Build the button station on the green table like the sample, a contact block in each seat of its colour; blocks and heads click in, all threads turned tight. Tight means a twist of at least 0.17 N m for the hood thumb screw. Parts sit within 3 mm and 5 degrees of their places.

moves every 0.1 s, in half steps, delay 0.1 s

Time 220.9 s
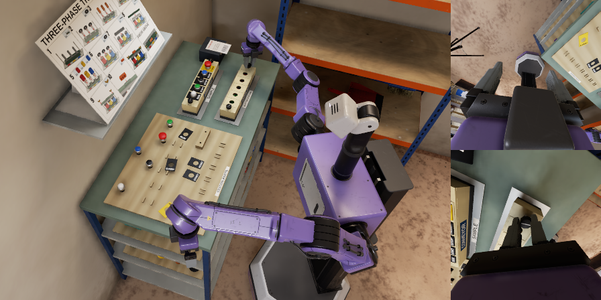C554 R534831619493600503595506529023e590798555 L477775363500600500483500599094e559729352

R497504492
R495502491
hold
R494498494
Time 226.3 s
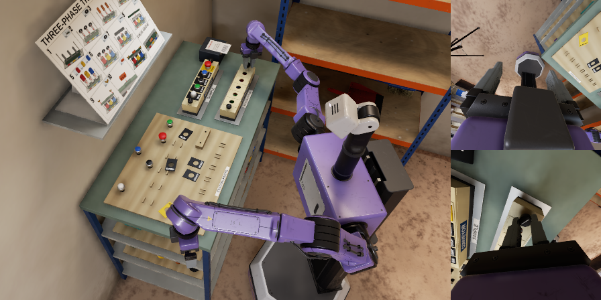C554 R534832618493600502595506529024e590798555 L477775362500600500483500599094e559729352

R499500503503500503500
R498502501
R498504501504500505500
R498504501504500505500
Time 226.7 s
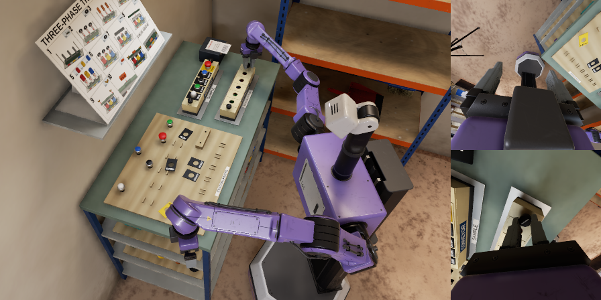C554 R534832619492600503595506529023e590798555 L477775362500600500483500599094e559729352

R498506501
R499508503502500506500
R499508503504500505500
hold
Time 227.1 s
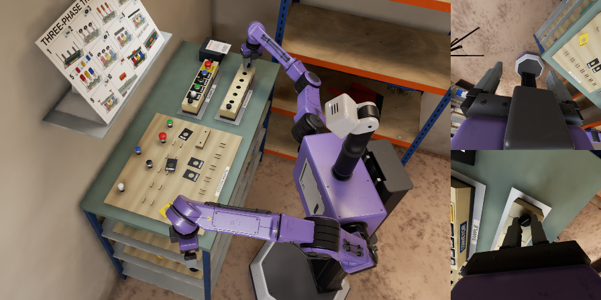C554 R534833619491599506595507530023e592799555 L477776362500600500483500599094e559729352

R499508503503500503500
R499506504503502503500
R498506505505502502500
R499502503500500500500
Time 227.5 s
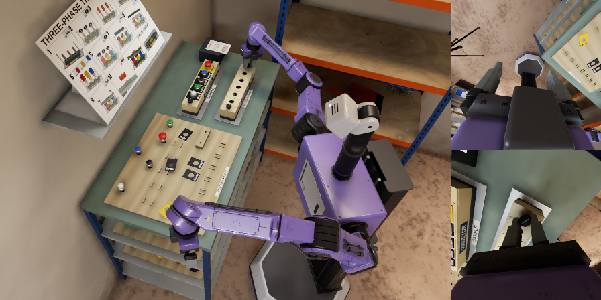C554 R534833619490599508595507530023e593800554 L477776362500600500483500599094e559729352

hold
hold
hold
hold
R499502503498546501500
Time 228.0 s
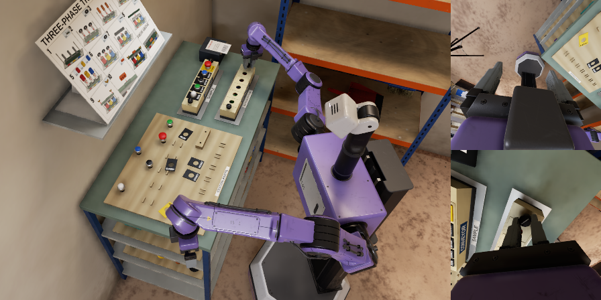C554 R534833619491599508595507530023e593800554 L477775362500600500483500599094e559729352

R499502504498592501500
R500504506500630500500
R502504506500642500500e495476504
R505504507500644500500
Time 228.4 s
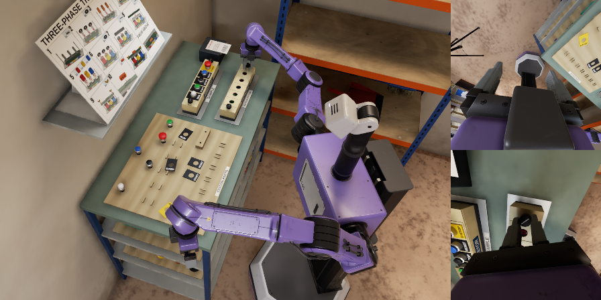C554 R533833619494599510599507491023e593797555 L476776362500600500483500599094e559729352

R507504508500640500500
R511504507500616500500
R513504506502586499500 L503498501
R515504506502564499500
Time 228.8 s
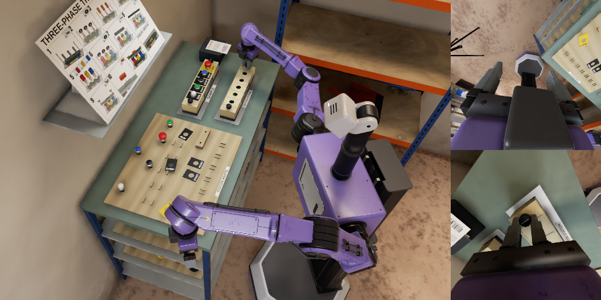C554 R532833619503599511564507423023e590793556 L476776362500600500483500598094e559729352

R504498501500496500500 B500500500
hold
hold
hold
